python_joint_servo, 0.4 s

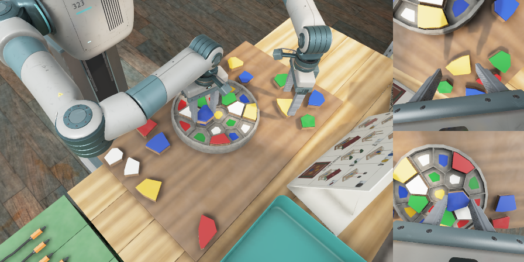R joints 90 10 -88 101 -90 92 106, 533 55 91, 0 0 -100, -27 -96 0, 57. L joints 89 42 -89 82 89 -91 83, 693 309 73, -1 0 -100, -68 73 0, 91. Torso joints 673. Base. Camera 917 -364 879, -38 38 -84, 71 70 0
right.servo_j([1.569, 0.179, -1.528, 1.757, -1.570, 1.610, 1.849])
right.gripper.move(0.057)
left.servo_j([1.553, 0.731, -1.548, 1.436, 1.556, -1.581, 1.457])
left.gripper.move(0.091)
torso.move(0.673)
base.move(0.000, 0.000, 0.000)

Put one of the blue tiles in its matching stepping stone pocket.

right.servo_j([1.565, 0.178, -1.532, 1.754, -1.573, 1.607, 1.855])
right.gripper.move(0.047)
left.servo_j([1.545, 0.728, -1.549, 1.435, 1.551, -1.574, 1.459])
